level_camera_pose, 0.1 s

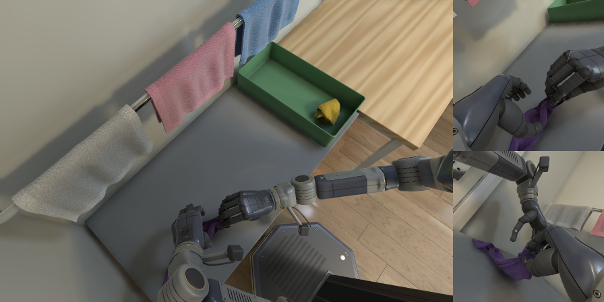R -18 703 88, -80 54 -27, -52 -84 -15, 0, tips 16 44 122, 21 59 125, 5 57 124, -13 54 122, -28 56 109. L -77 681 72, 16 98 7, 33 1 -94, 61, tips 15 -9 124, 21 -85 125, 4 -85 125, -13 -86 122, -27 -86 109. Camera 775, -2 92 40, 100 3 0
R495676272420554473448416485000t500500500i500500500m500500500r500500500l500500500 L481670268516598507533501406061t500500500i500500500m500500500r500500500l500500500

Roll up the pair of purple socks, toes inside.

R496676273420554473448416485000t500508496i500491497m500497499 L480669268515599506533501405065t500502500i500498500m500498500r500498500
